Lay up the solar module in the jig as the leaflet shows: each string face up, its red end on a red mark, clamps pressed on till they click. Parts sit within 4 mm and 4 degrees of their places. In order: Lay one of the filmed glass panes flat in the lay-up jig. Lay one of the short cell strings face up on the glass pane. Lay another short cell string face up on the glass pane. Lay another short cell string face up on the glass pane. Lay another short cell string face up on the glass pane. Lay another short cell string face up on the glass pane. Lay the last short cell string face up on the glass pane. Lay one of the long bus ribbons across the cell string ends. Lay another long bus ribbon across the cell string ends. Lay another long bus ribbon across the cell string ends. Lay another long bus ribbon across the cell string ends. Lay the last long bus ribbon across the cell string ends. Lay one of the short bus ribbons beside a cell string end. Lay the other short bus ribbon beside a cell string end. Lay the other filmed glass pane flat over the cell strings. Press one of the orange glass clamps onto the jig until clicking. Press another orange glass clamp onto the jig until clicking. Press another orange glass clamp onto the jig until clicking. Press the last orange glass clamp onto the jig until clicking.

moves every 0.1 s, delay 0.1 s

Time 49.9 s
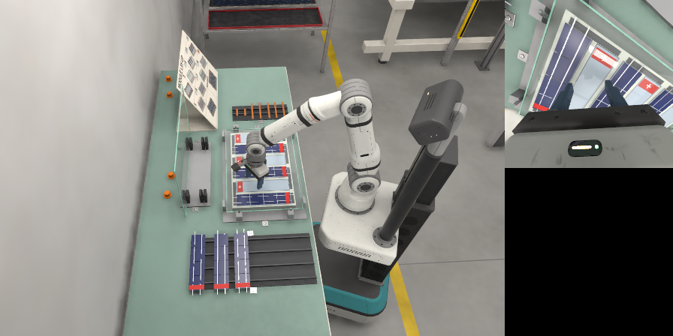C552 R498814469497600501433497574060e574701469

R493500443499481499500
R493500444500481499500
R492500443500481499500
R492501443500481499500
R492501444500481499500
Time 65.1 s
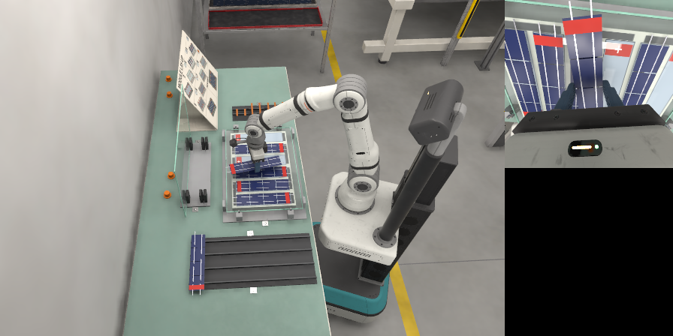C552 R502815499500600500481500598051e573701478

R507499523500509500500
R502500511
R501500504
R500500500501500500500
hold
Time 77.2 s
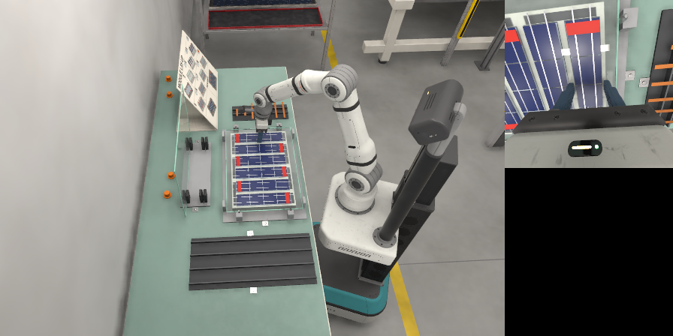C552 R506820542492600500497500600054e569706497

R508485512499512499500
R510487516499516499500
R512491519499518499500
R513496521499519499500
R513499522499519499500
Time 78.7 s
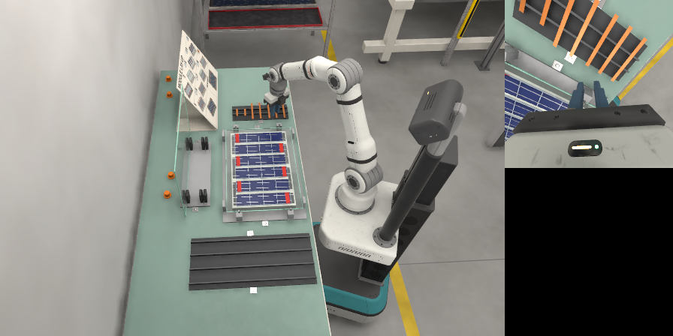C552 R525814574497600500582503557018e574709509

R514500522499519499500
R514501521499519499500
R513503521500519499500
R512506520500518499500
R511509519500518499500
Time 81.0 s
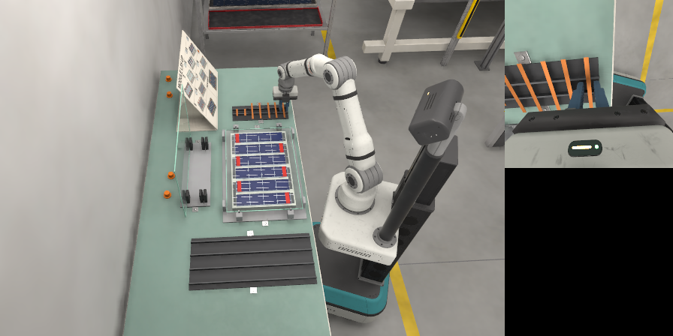C552 R536827591500600500600500504018e574717523

hold
R500500500500500500500
hold
hold
hold
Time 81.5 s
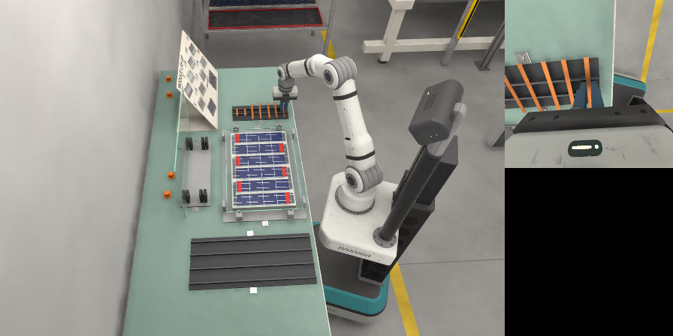C552 R536827591500600501600500504007e574717523

R501500500500500500497
hold
hold
hold
R500494498
R500486495
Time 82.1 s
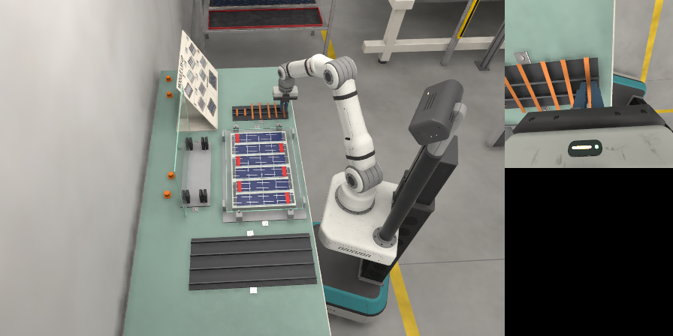C552 R536826591500600501600500504007e574717522

R500476486
R500471476
R500475463
R500485453
R501494446
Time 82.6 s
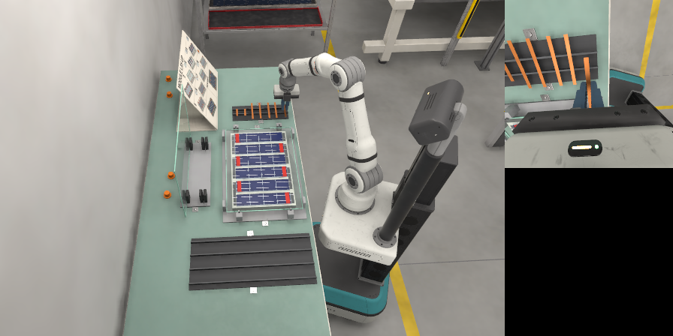C552 R536815576500600501600500504007e579708508

R501499444
R501500443
R501500443
R501500443
R501501443
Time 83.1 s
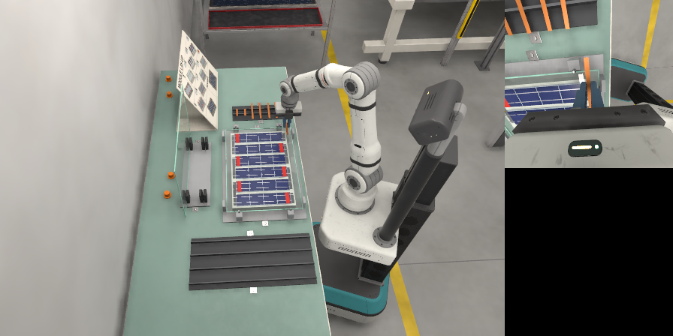C552 R536815546500600502600500504007e586700490

R500501443
R500500443
R501500443
R501500442
R500500442
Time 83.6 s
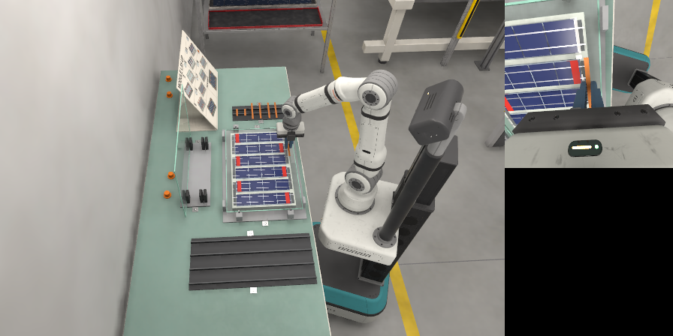C552 R537815516500600502600500504007e596697475

R500500443
R500500445
R500500448
R500500459
R500500473
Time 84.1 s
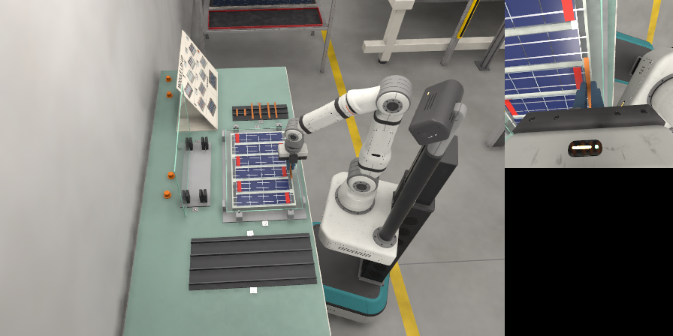C552 R537815489500600502600500504007e605696469

R500500487
hold
hold
hold
hold
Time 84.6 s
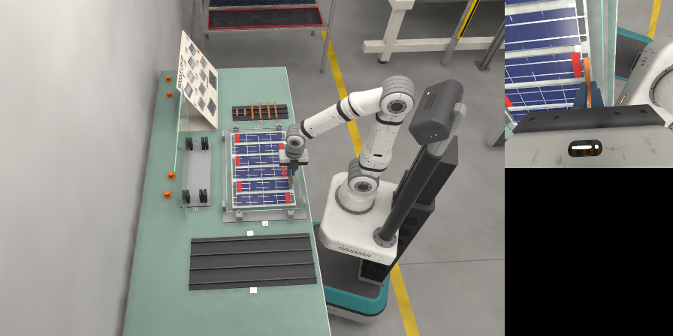C552 R537815485500600501600500504007e606696469

R497503500499500499500
R495508501
R495512501499499500500
R498513501
R502510500
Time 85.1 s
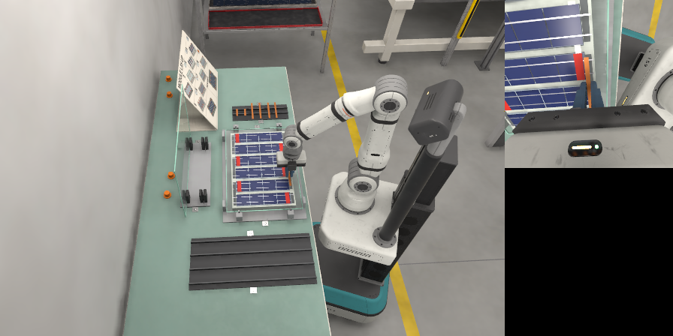C552 R535820486500600500600500505007e600696471

R503507499
hold
R501500500500500500505
hold
R500500500
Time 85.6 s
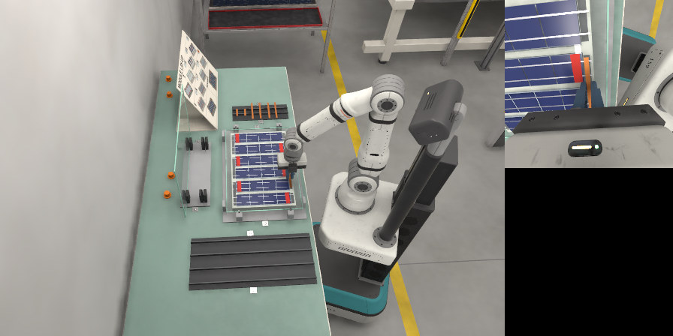C552 R536821486500600500600500505009e599696471

hold
hold
hold
R500495503
R499489507500500500506
R498484518
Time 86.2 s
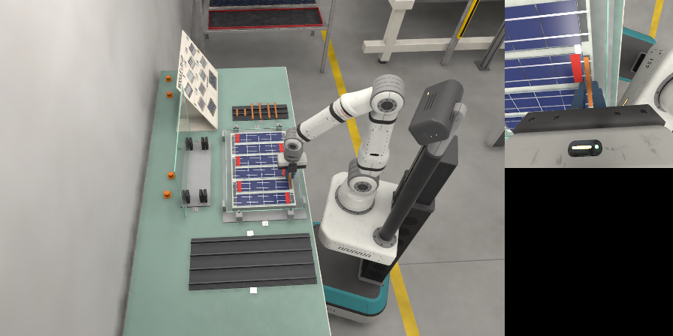C552 R536820486500600500600500505012e600696471

R497484531
R495489544
R494494551
R494498555
R495500556
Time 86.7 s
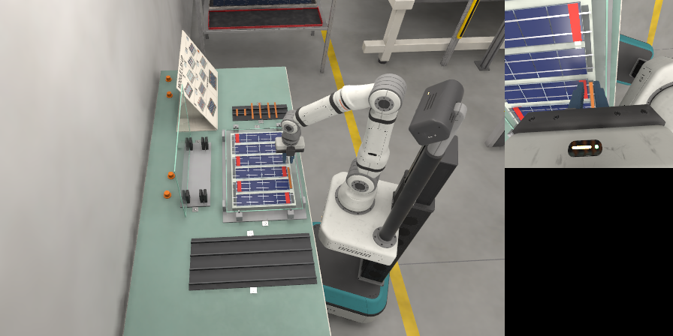C552 R534814506500600499600500505018e596697474

R495501557
R494501557
R494501556
R494500556
R494500556
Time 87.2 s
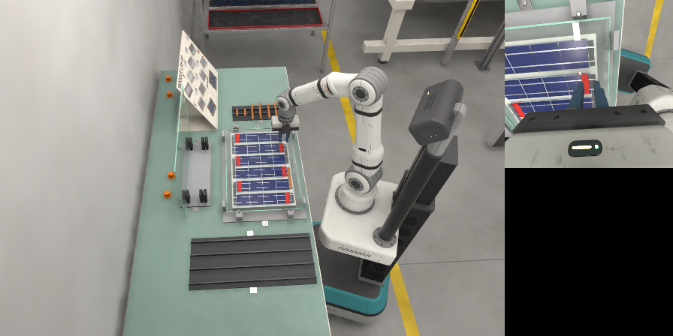C552 R531814535500600499600500505018e584700488

R494501556
R494501556
R494501556
R494501556
R494502555
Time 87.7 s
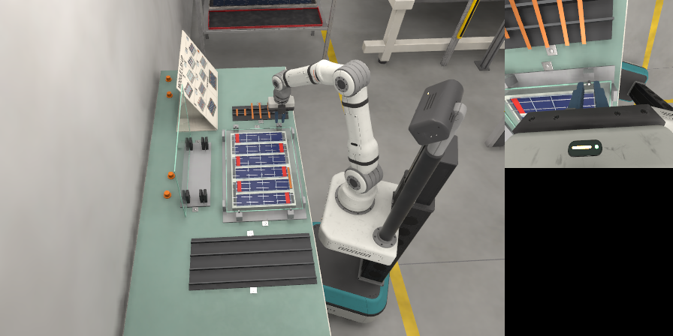C552 R529815565500600499600500505018e576707506

R494506553
R495511548
R496513536
R497511524
R499505511
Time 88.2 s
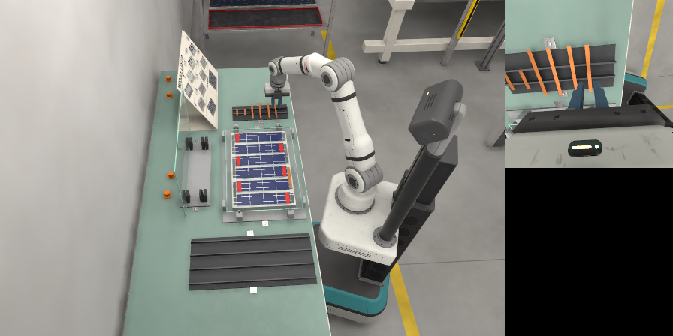C552 R526819589501600499600499505018e570717521

hold
R500500500
hold
hold
R501503499
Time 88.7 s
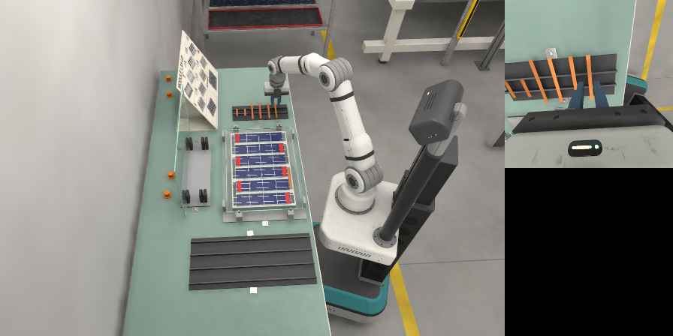C552 R526820591500600499600500505018e570718522

R501508499
R501513500
R502516500501500500500
R502513500
R501507500
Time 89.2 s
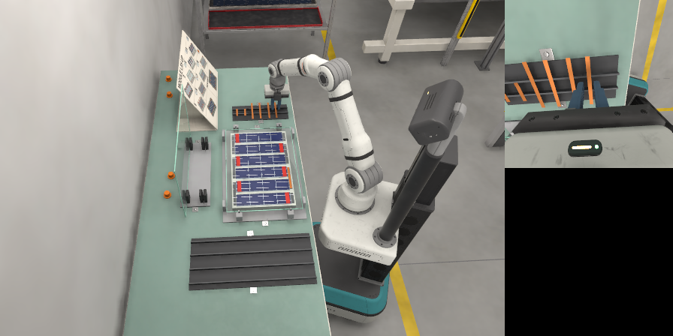C552 R527826590501600500600499505018e569719523

R500502500
hold
R500500500
R500500500500500500489
hold
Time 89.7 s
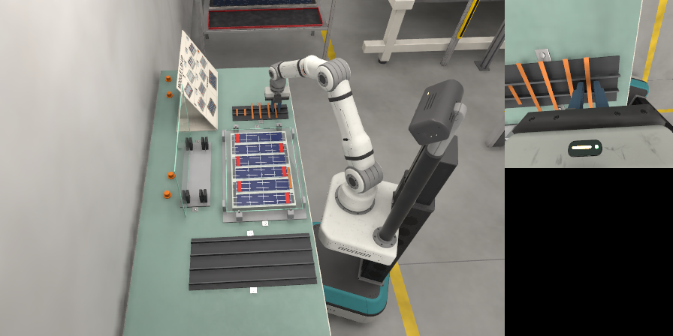C552 R527827590500600500600500505017e569720524

hold
hold
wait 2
R500493498
R500485495
R502475485
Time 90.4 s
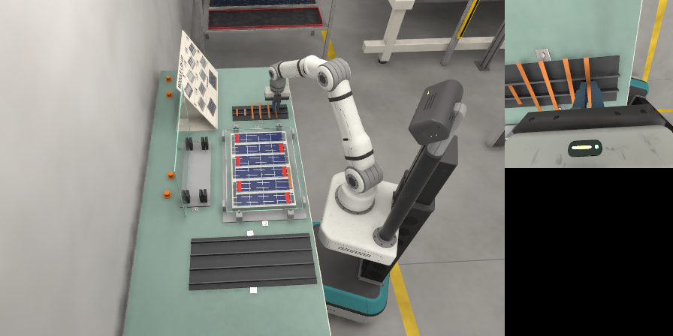C552 R527825590500600500600499505007e569718522

R504471474
R505476460
R506487450
R507496445
R507499443
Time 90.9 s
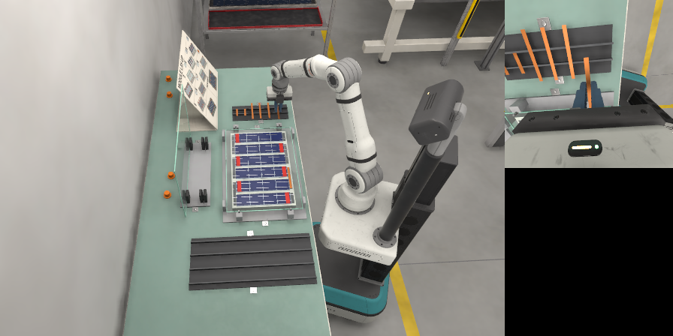C552 R529815571500600501600500505007e576707505

R507500442
R507500441
R508500441
R508500442
R507501443
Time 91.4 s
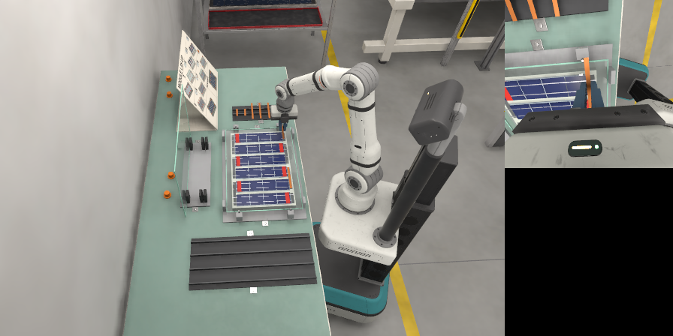C552 R532815540500600501600500505007e586699487

R506501446
R505500458
R504500472
R502500487
R500500496
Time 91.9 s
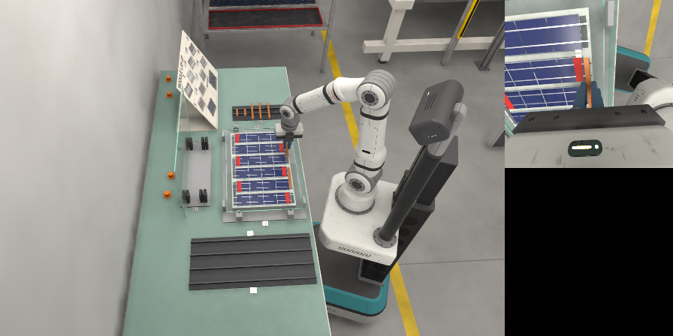C552 R535815519500600501600500505007e593697477

hold
hold
R499504500
R499508500499500500500
R499512500
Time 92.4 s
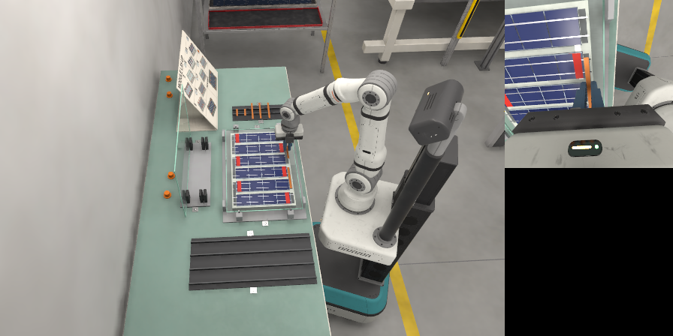C552 R535816518500600500600500505007e592697478

R500513501499501501500
R500511500
R500507500
hold
R500500500500500500505
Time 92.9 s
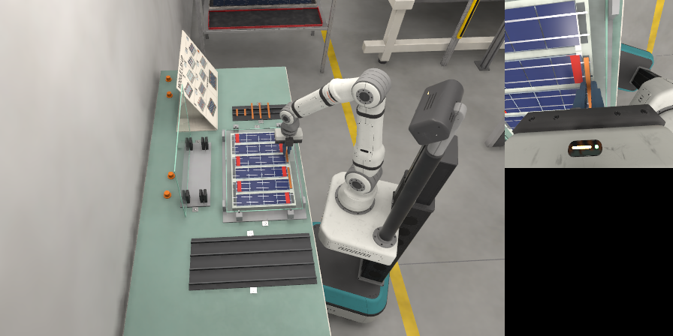C552 R535822518500600499600500504007e589698480

hold
hold
hold
hold
hold
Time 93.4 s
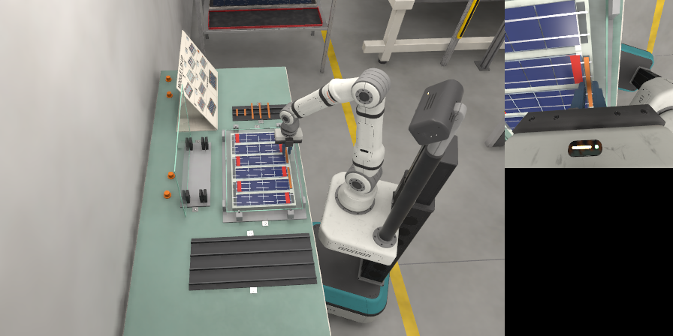C552 R535822518500600499600500504012e589698480

R499495503
R498489507500500500506
R496484519
R492484532
R489489546
R487495553
